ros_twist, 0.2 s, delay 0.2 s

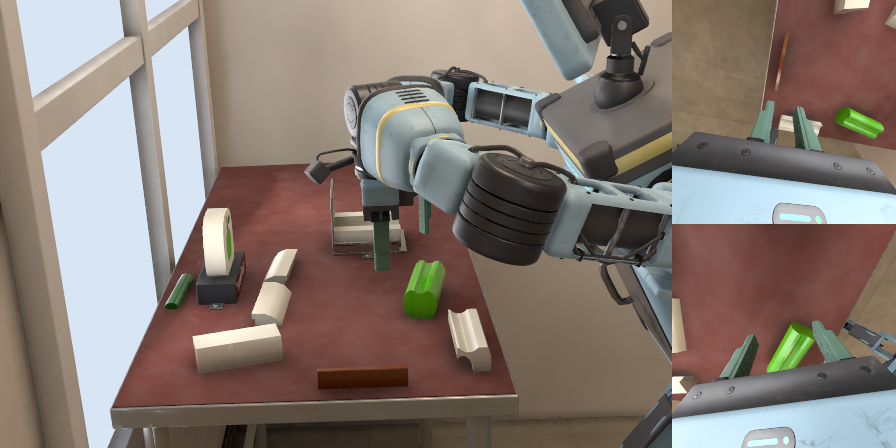R 420 -203 983, 0 0 -100, -89 -45 0, 76. L 465 138 1075, -1 0 -100, 0 -100 0, 28. Base. Camera 489 1311 1556, 3 -94 -34, -100 -1 -5

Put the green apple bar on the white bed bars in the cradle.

right_twist: {linear: {x: -0.048, y: 0.178, z: 0.011}, angular: {x: -0.01, y: -0.04, z: -1.19}}
right_gripper: {position: 0.076}
left_twist: {linear: {x: 0.003, y: 0.005, z: -0.005}, angular: {x: 0.00, y: 0.00, z: 0.00}}
left_gripper: {position: 0.028}
cmd_vel: {linear: {x: 0.000, y: 0.000}, angular: {z: 0.00}}
